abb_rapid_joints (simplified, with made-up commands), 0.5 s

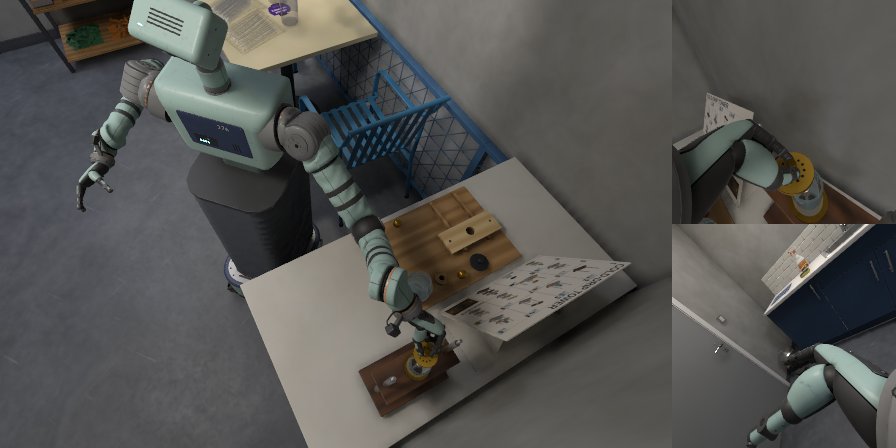R joints -46 37 17 139 67 -16 82, 298 -334 197, 67 73 -10, 69 -67 -28, 81, tips 13 -10 103, 18 89 104, 3 90 105. L joints 24 45 33 97 39 -123 127, 431 663 276, 53 19 -82, 32 -95 -1, 2, tips 13 -29 104, 14 -50 106, 6 -38 53. Torso joints 291. Base. Camera 628 492 1115, -46 -13 -88, -31 95 3
T_ROB_R: MoveAbsJ [-46.3,36.7,16.7,139.3,66.9,-16.5,82.3], v10, fine, tool0;
T_ROB_R: g_MoveTo 80.6;
T_ROB_R: Set_thumb [12.6,-10.3,103.3];
T_ROB_R: Set_index [17.8,89.0,104.3];
T_ROB_R: Set_middle [3.4,89.6,105.3];
T_ROB_L: MoveAbsJ [23.6,45.0,33.2,97.1,38.6,-123.0,126.9], v10, fine, tool0;
T_ROB_L: g_MoveTo 2.0;
T_ROB_L: Set_thumb [12.8,-29.3,104.3];
T_ROB_L: Set_index [14.3,-49.6,105.6];
T_ROB_L: Set_middle [5.7,-38.2,52.7];
Set_torso [290.8];
Set_base [0.0,0.0,0.0];

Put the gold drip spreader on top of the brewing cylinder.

T_ROB_R: MoveAbsJ [-46.4,36.7,16.8,139.4,67.0,-16.5,82.4], v10, fine, tool0;
T_ROB_L: MoveAbsJ [23.3,45.5,29.9,92.7,35.6,-115.7,126.7], v60, fine, tool0;
T_ROB_L: g_MoveTo 0.0;
T_ROB_L: Set_thumb [16.8,-45.3,98.3];
T_ROB_L: Set_index [16.1,-32.9,98.4];
T_ROB_L: Set_middle [5.7,-38.2,52.6];
Set_base [0.1,-0.1,0.0];
